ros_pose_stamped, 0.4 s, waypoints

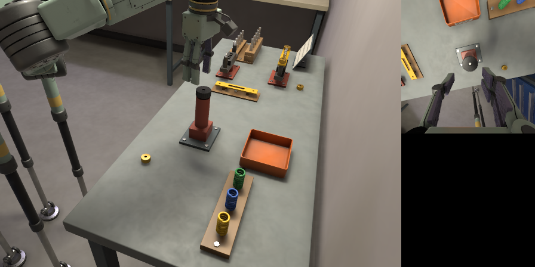R 668 8 1052, -1 0 -100, -37 -93 0, 57. Base. Camera 799 -657 1394, -13 77 -63, 98 21 5
pose: {position: {x: 0.6682, y: 0.0076, z: 1.0523}, orientation: {x: -0.982, y: 0.188, z: 0.003, w: 0.001}}
gripper: {position: 0.0575}
base: {forward: 0.0000, left: 0.0000, turn_left: 0.000}

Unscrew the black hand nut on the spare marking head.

pose: {position: {x: 0.6871, y: -0.0014, z: 1.0476}, orientation: {x: -0.885, y: 0.466, z: 0.001, w: 0.000}}
base: {forward: -0.0001, left: 0.0000, turn_left: 0.000}
